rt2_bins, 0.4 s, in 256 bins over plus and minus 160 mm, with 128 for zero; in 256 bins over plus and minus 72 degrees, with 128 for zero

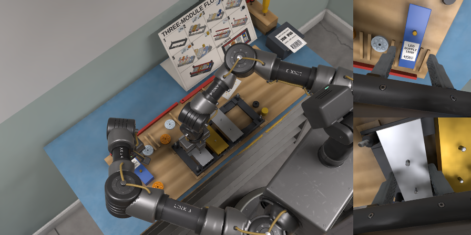R 462 71 61, 0 0 -100, -20 -98 0, 56. L 598 270 113, 0 0 -100, 13 99 0, 57. Base. Camera 65 467 1499, 34 -28 -90, -76 -64 -9

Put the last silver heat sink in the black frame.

0 128 128 124 128 128 128 149 128 128 128 128 128 128 124 128 128 128
